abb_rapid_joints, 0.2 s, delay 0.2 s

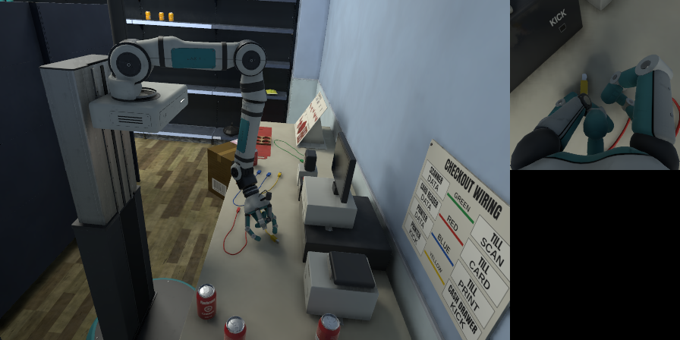R joints -15 80 106 58 -48 151, 515 -40 33, 47 -53 -71, -82 3 -57, 47, tips 0 28 100, 25 -8 108, 25 31 146, 16 -21 70, -37 -12 147. Torso joints 981. Base. Camera 507 -940 760, -5 88 -46, 99 9 5
MoveAbsJ [-15.0,80.4,106.0,58.0,-47.9,151.4], vmax, fine, tool0;
g_MoveTo 47.2;
Set_thumb [0.0,28.4,100.3];
Set_index [25.2,-8.3,108.3];
Set_middle [25.0,30.8,146.5];
Set_ring [16.1,-21.4,69.7];
Set_little [-37.3,-12.0,146.8];
Set_torso [981.2];
Set_base [0.0,0.0,0.0];

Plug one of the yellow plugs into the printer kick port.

MoveAbsJ [-10.8,81.1,106.2,53.4,-49.0,152.0], vmax, fine, tool0;
g_MoveTo 48.6;
Set_thumb [0.0,31.6,90.2];
Set_index [25.4,-8.5,108.7];
Set_middle [24.4,31.6,146.2];
Set_ring [15.0,-20.3,85.4];
Set_little [-37.2,-11.9,146.9];
Set_base [0.0,0.1,0.0];
